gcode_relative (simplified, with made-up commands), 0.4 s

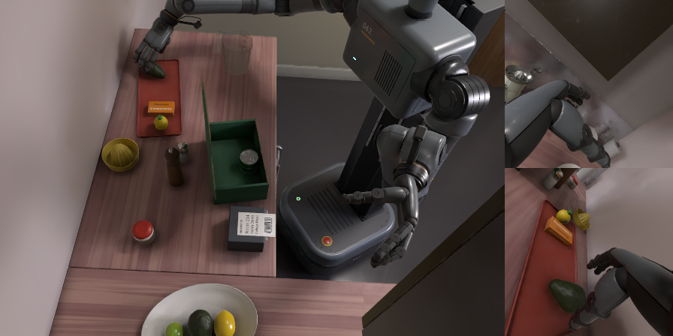R 580 -556 86, 32 -20 -93, 79 60 14, 91, tips 17 -7 124, 29 101 125, 6 101 124, -17 101 121. L 504 398 452, 98 -13 -13, -13 -99 3, 96, tips 17 13 122, 29 -106 123, 6 -107 125, -18 -107 121. Base. Camera 866 572 1135, -30 -46 -84, -88 48 5

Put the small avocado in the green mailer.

T1 G91 G1 X3.9 Y-3.4 Z-29.8 A-0.4 B0.4 C1.0 S76.4
T1 M100 (thumb) -0.1 7.4 0.0
T1 M100 (index) 0.0 -8.6 0.1
T1 M100 (middle) 0.0 -9.3 0.0
T1 M100 (ring) 1.7 -10.6 0.2
